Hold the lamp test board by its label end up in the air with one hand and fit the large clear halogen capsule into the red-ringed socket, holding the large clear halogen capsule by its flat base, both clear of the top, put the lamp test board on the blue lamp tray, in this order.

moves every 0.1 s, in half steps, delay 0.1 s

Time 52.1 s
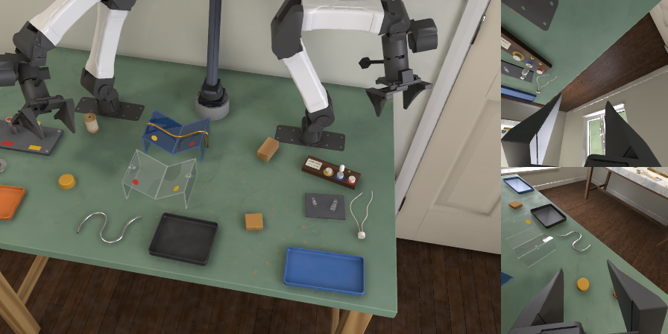C549 R394712452534559427429465439075 L599715483521587455594495535075

R535494463477468544500 L460522470504474554500
R534498461475468545500 L454524467510472553500
R534502459473468545500 L449524466515470550500
R533504458471470545500 L449522466519470549500
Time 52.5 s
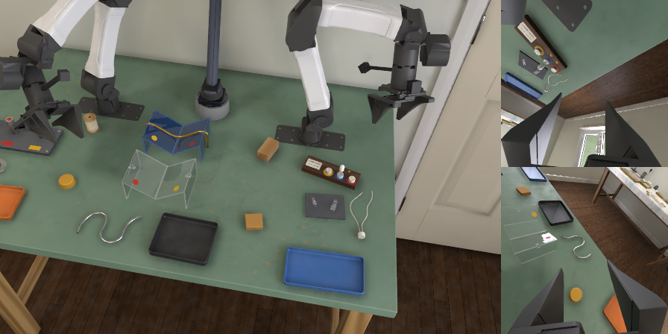C549 R401711448536558427448448432075 L595718478502590457589518542075

R535508457469470546500 L450520468525468546500
R535510457469470544500 L450520468529466545500
R537512457467470542500 L450516470534466540500
R542512458464470541500 L448516471537466537500
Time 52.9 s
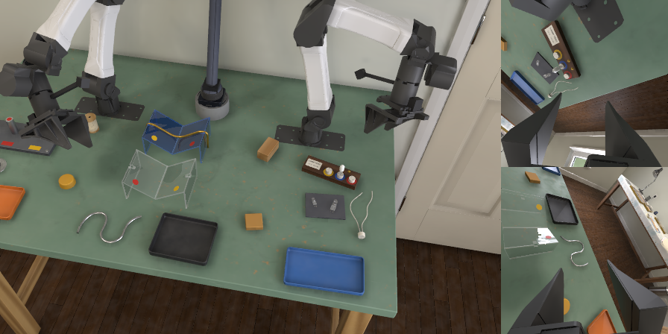C549 R408712443539556427470433432075 L588722472486593466579531553075

R548510460460470540500 L449514473539466534500
R553506463457470538500 L449514475542466531500
R558502464455470537500 L449514475545466529500
R562496467453472535500 L449514475548468524500
